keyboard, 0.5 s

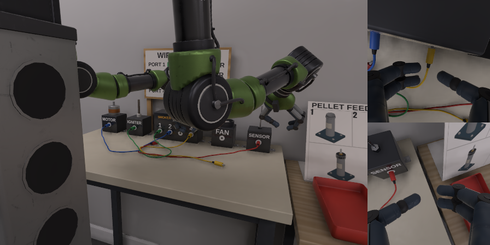R 337 179 735, 39 85 36, 80 -11 -59, 24, tips 0 -21 129, 12 21 131, -12 20 131. L 25 251 912, 5 98 18, 98 -1 -22, 24, tips 0 21 130, 12 -20 131, -12 -20 131. Base. Camera 312, 0 22 97, 100 -2 0

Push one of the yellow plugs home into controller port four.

R> x1 L> d4 f25 w12 k4 j1
